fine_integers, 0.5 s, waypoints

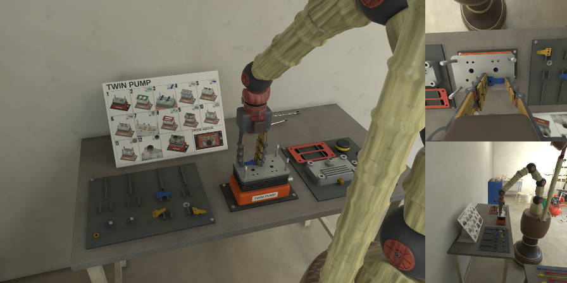R 504 177 933, 0 0 -100, -11 99 0, 44. Base. Camera -275 417 1582, 80 -12 -59, -15 -99 0
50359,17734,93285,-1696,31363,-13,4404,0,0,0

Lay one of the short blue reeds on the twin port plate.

50421,17768,93275,-1702,31344,-10,5419,11,-5,3
